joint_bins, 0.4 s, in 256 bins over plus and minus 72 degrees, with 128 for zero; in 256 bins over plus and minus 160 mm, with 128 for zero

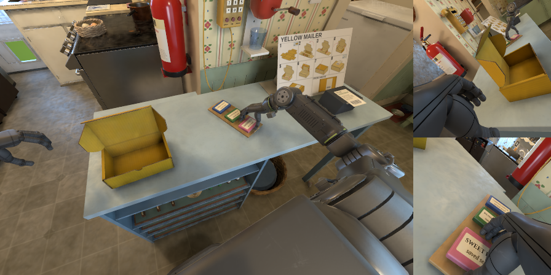R joints 5 60 1 89 80 -62 -21, 499 -442 825, -5 13 -99, 95 32 0, 62, tips 13 2 104, 18 77 105, 4 77 105, -11 77 102, -23 78 90. L joints 60 54 -48 78 111 -71 -53, 587 259 954, 3 -25 -97, -40 89 -24, 45, tips 13 -10 104, 18 -68 105, 4 -68 105, -10 -69 102, -23 -70 91. Torso joints 681. Base. Head -28 50. Camera 141 -37 1347, 55 -30 -78, -47 -88 1

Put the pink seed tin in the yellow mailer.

128 128 128 128 128 128 128 175 128 132 128 128 125 128 128 124 128 128 125 128 128 125 129 128 128 128 128 128 128 128 144 128 128 128 128 128 128 128 128 128 128 128 128 128 128 128 128 128 128 128 128 128
